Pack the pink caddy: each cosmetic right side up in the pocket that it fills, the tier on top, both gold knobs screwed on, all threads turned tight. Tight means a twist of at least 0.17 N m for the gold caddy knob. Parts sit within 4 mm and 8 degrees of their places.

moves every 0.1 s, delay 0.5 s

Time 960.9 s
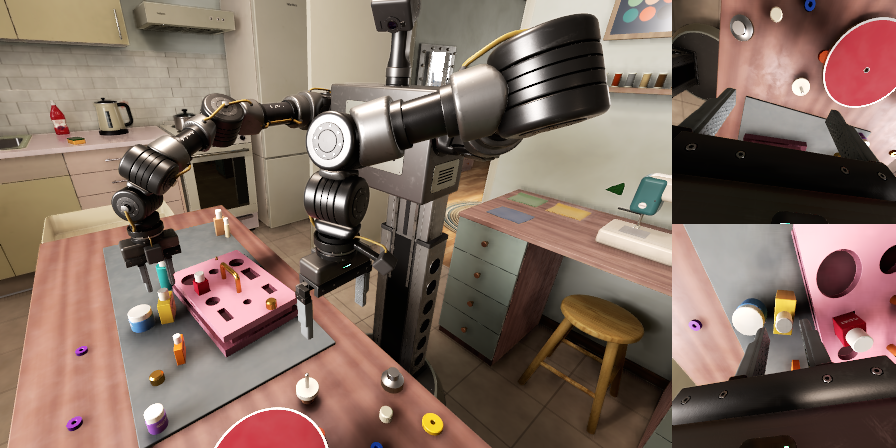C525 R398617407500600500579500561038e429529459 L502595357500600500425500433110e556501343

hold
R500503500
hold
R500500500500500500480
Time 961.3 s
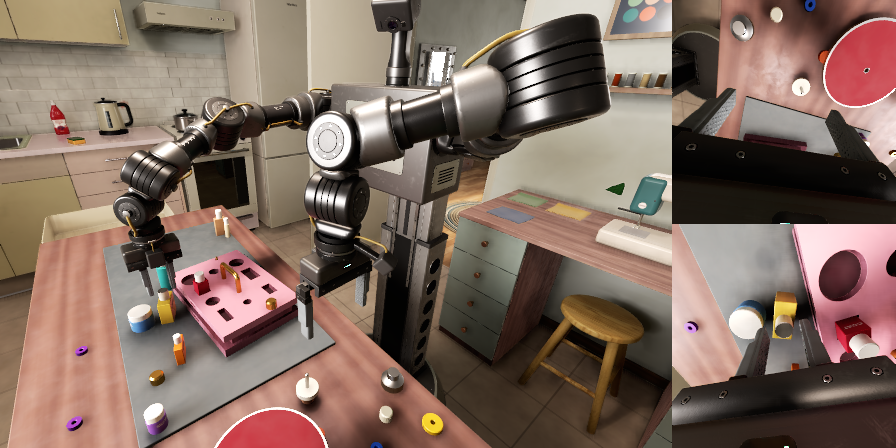C525 R398622407500600500578500562038e430533458 L502595357500600500425500433110e556502343

hold
hold
hold
hold
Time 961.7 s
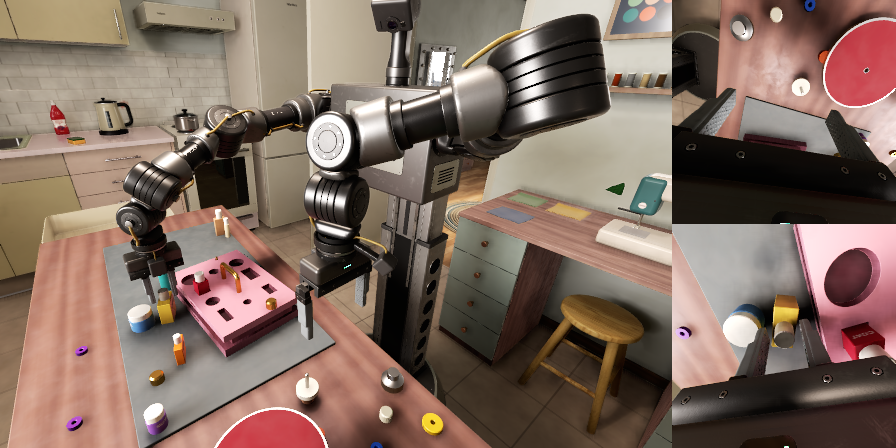C525 R398625407500600500578500562038e430535457 L502595357500600500425500433110e556501343

R500500501499500500494
R500496501
R500491501500500500500
R501480500
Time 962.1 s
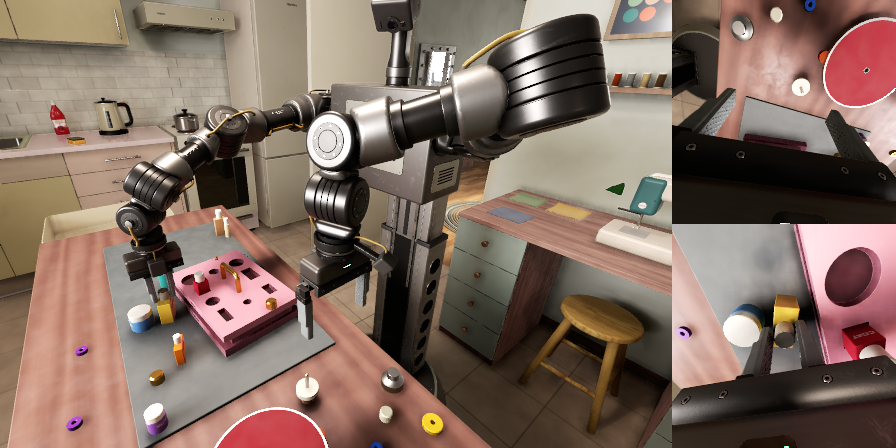C525 R398626407500600500578500562021e431535457 L502595357500600500425500433110e556501343

R503468501
R507456504500498500500
R512449508500497500500e485454519
R519449512500495500500
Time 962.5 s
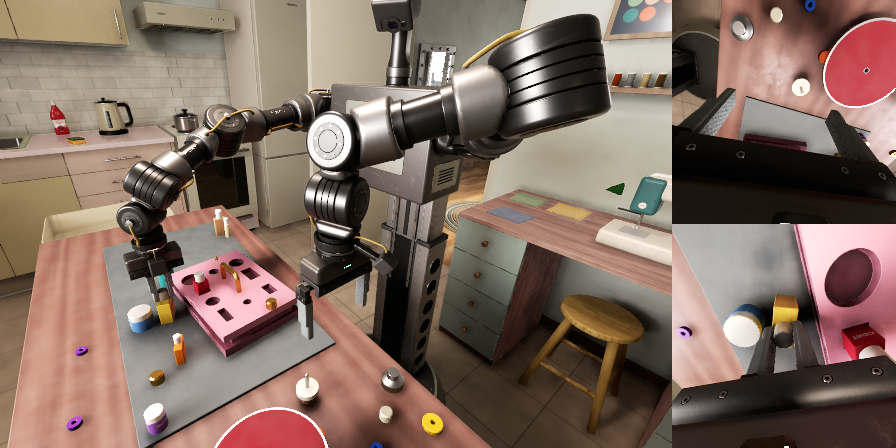C525 R398625407500600500578500562021e429535458 L502595357500600500425500433110e556501343

R525453516500493499500
R532460519500491499500
R538466523501490499500
R543476526501489500500e490473526
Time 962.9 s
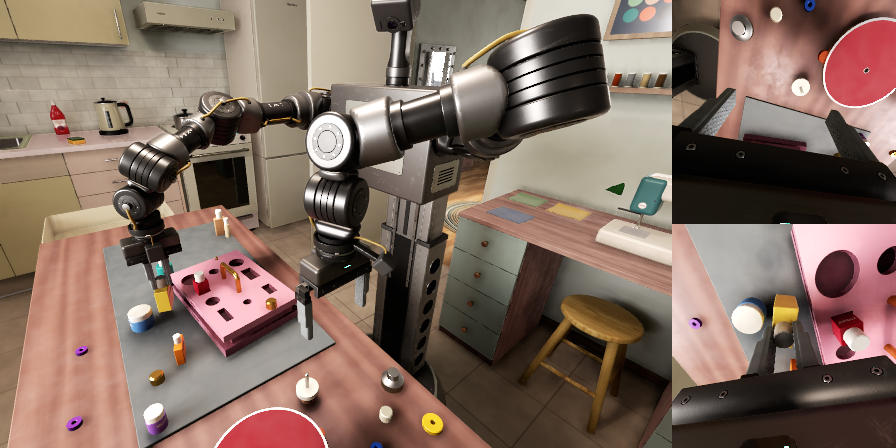C525 R399614408499600500578500563021e426525461 L502595357500600500425500433110e556501343

R546486528500487500500e494473523
R548498529500487499500e495481519
R548509530501487499500e495494512
R544520527501488499500e495507504
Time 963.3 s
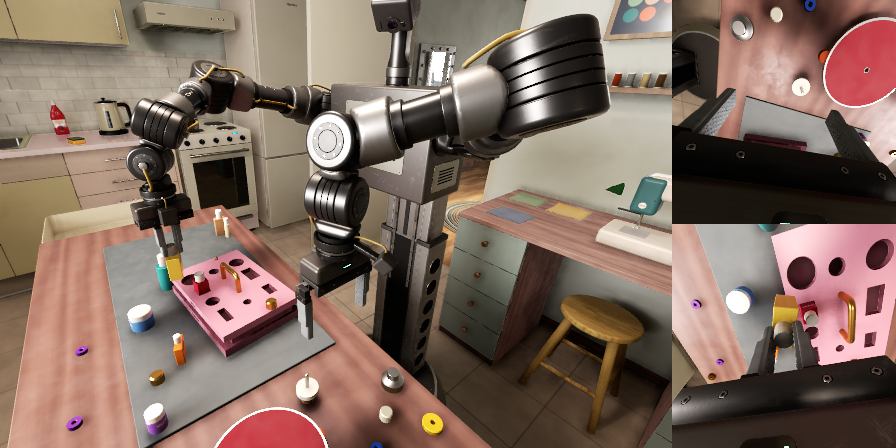C525 R410594414499600499571501571021e419505474 L502595357500600500425500433110e556502343

R538531523501490499500e495516498
R529537517501493499500e496522493
R519538511500495499500e496528492
R510530506e496526495
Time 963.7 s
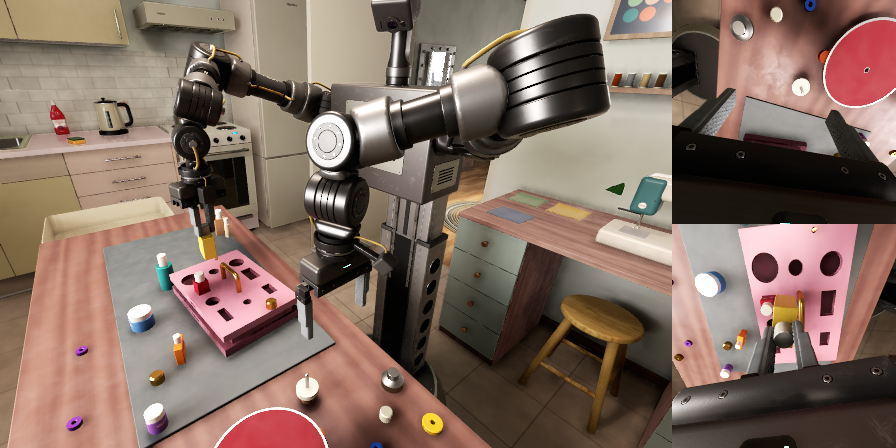C525 R426589423499600499559501580021e417498481 L502595357500600500425500433110e556502343

R504522503500499500500e497520497
R501511501e499510498
Re500506498
hold
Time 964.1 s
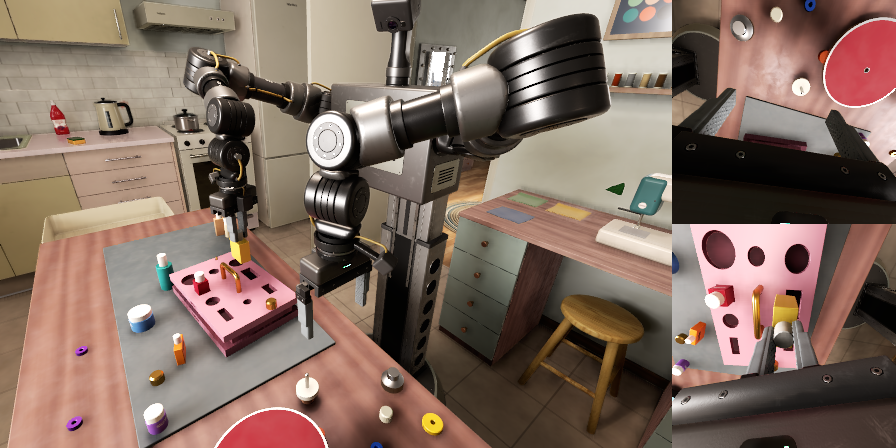C525 R442601433500600500547500588021e415506480 L502595357500600500425500433110e556501343

hold
R500500500
hold
R500501500
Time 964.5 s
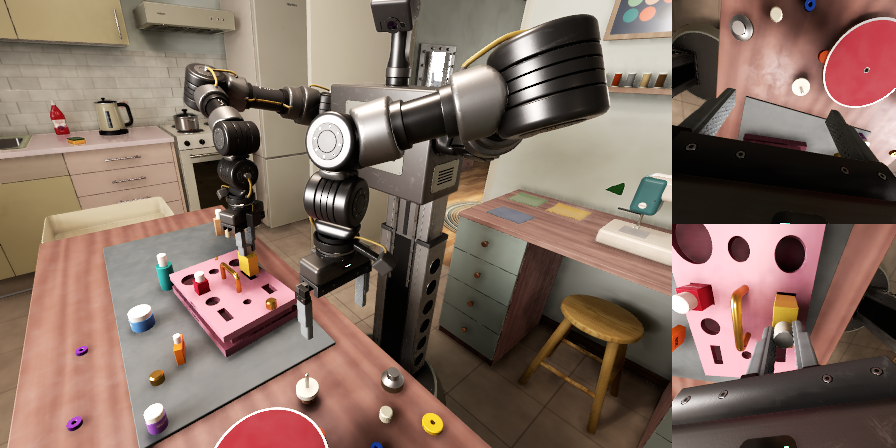C525 R444609434500600500546500589021e414512479 L502595357500600500425500433110e556501343

R501502501
R501505501
R501507500
R500508500
R500508500
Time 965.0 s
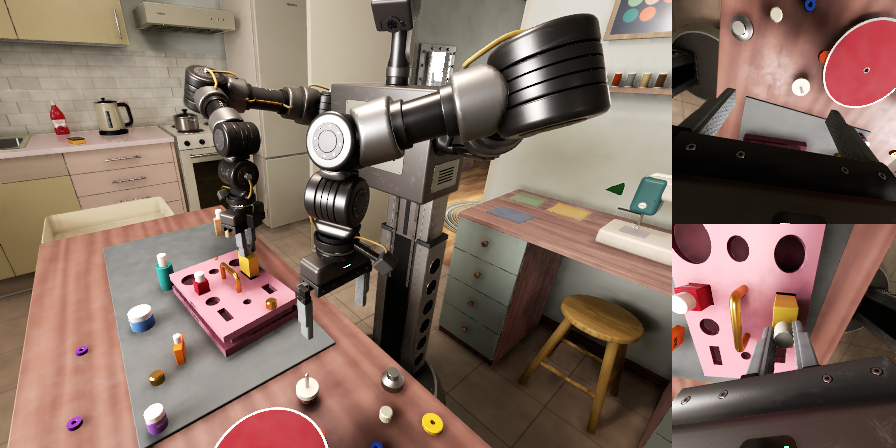C525 R444609434500600500546500589021e414512479 L502595357500600500425500433110e556501343

R500507500
R500505500
hold
hold
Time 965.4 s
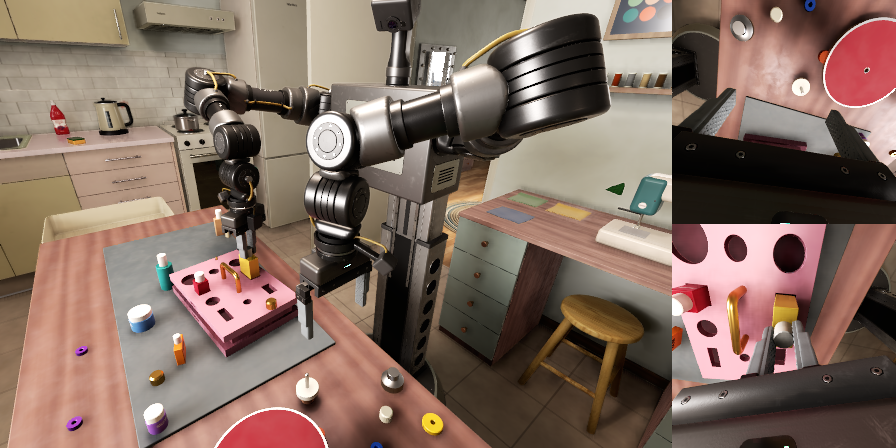C525 R444612434500600500546500589021e414514479 L502595357500600500425500433110e556501343

hold
hold
R500501501500500500510
hold
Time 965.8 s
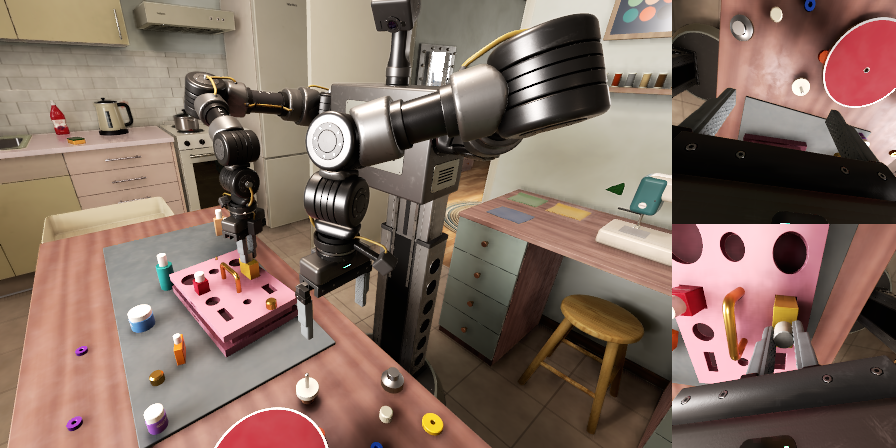C525 R444614434500600500546500589021e414516478 L502595357500600500425500433110e556501343

hold
hold
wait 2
R500496500
R500490500
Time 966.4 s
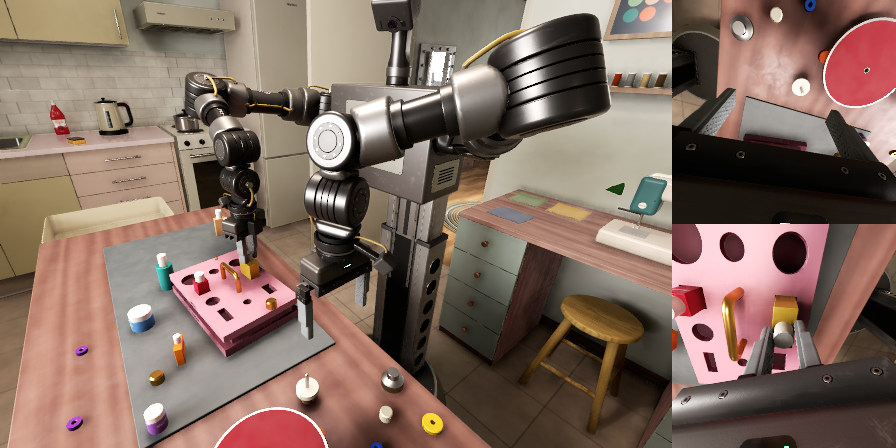C525 R444614434500600500546500589031e414516478 L502595357500600500425500433110e556501343

R499482502
R497475506e499480509
R492475516500502500500e493478520
R484480531500504500500e486483534
R477488544500506500500e480491546
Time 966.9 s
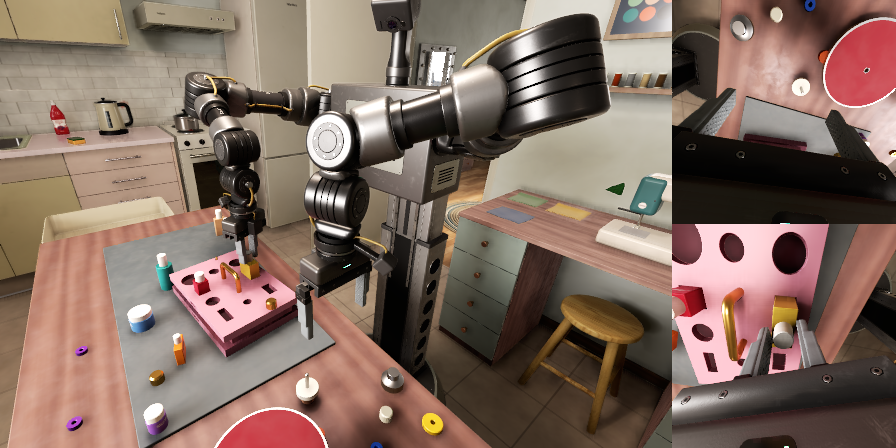C525 R444614434500600500546500589031e414516478 L502595357500600500425500433110e556501343

R472495551500507499500e479495554
R471499554500508499500
R472501553500508500500
R473502553501507500500
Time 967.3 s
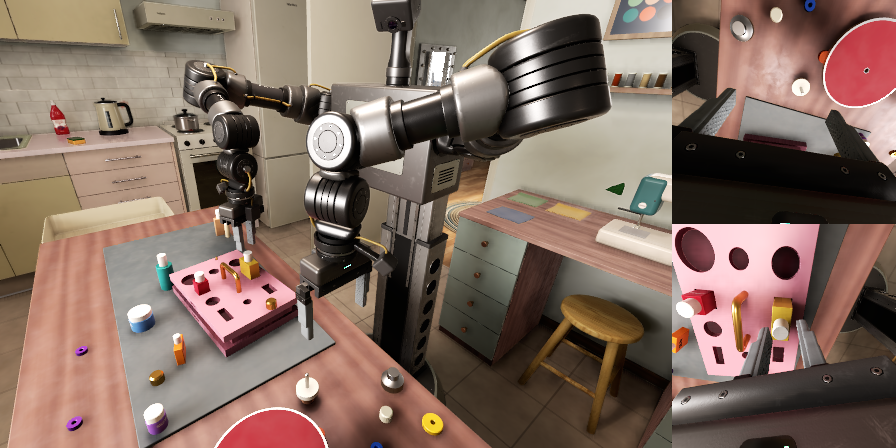C525 R442605438499600500547500588031e413509482 L502595357500600500425500433110e556501343

R473504552501507500500
R473506552500507500500
R472508552500507500500e499508562
R471510553501508500500
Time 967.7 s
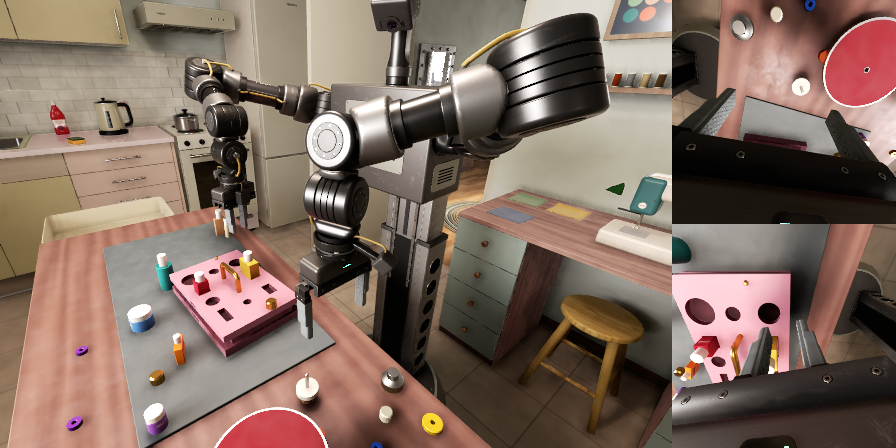C525 R430603461500600499557501582031e404507509 L502595357500600500425500433110e556501343

R472511552501508501500
R473512551500507501500
R474514550500507500500
R476517546500506500500
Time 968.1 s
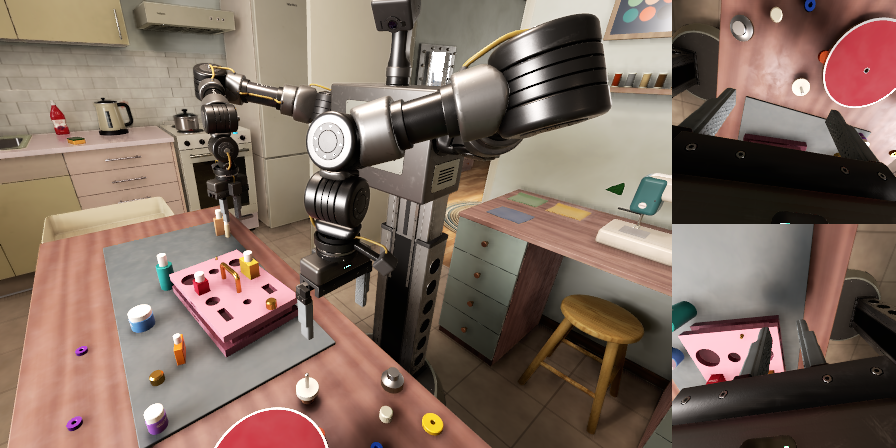C525 R421604479500600499563500577031e401510528 L502595357500600500425500433110e556501343

R480520539501505500500
R486518527501504501500
R492515514
R497510505
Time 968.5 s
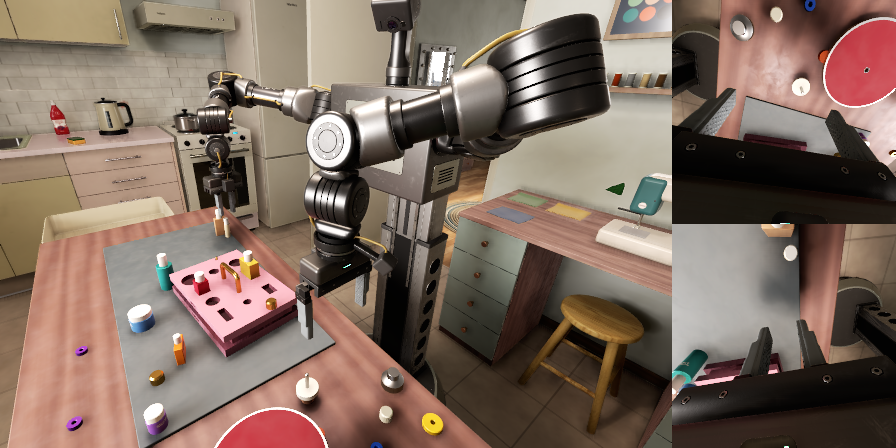C525 R409609500500600499571501570031e404515552 L502595357500600500425500433110e556501343

hold
hold
hold
R500502501
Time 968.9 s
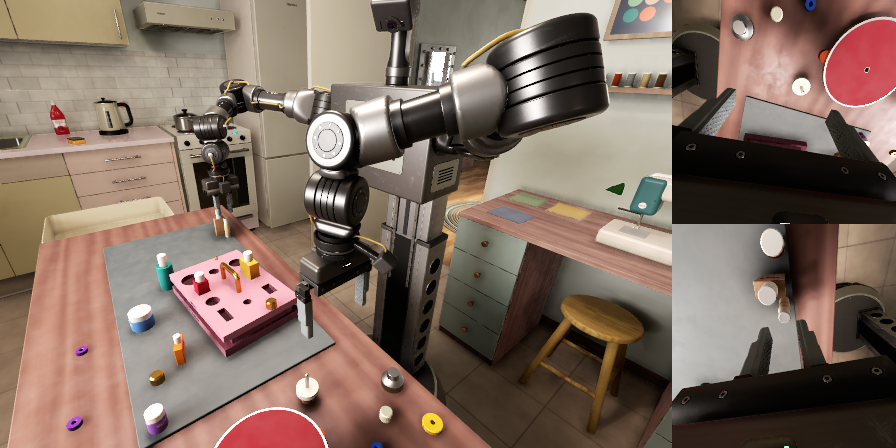C525 R402616514500600500576500565031e409522568 L502595357500600500425500433110e556501343

R500505502
R501511501
R501516500e499512501
R500518500e498512498
R499515501
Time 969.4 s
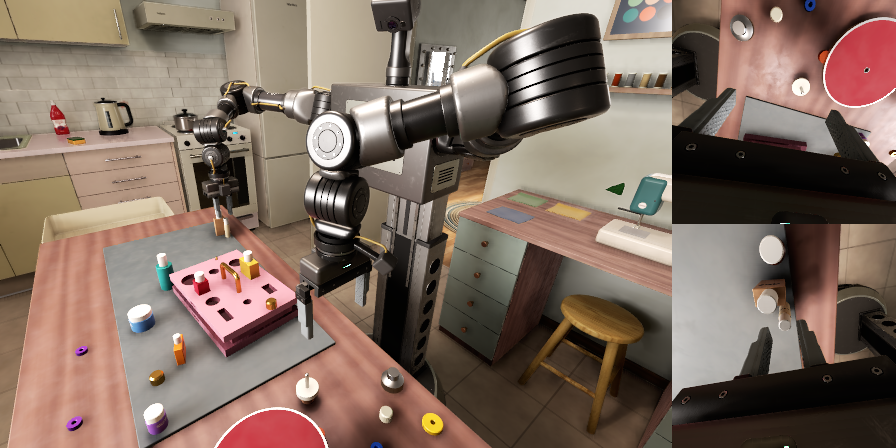C525 R402618515499600500576500565031e409523569 L502595357500600500425500433110e556501343

R500508500
hold
hold
R500499500500500500480
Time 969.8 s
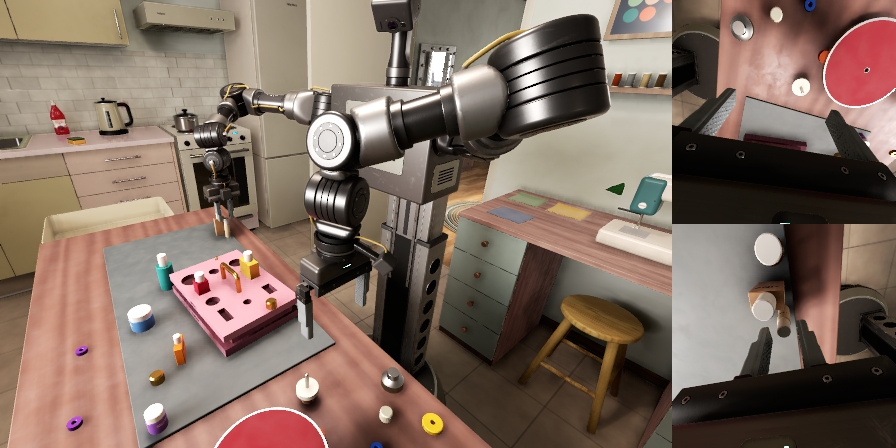C525 R402623515500600500576500565031e409525568 L502595357500600500425500433110e556502343

hold
hold
hold
R500499500
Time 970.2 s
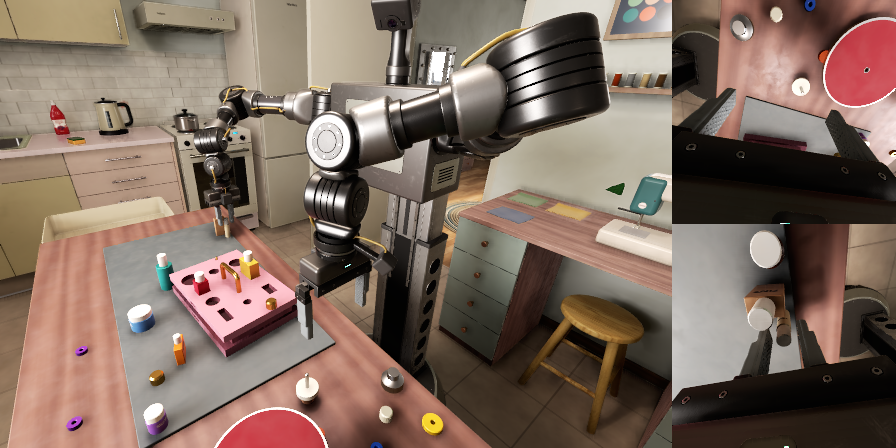C525 R402626515499600500576500565031e408527567 L502595357500600500425500433110e556501343

R501494499
R502487495499500500495
R507478484
R512472472500500500500
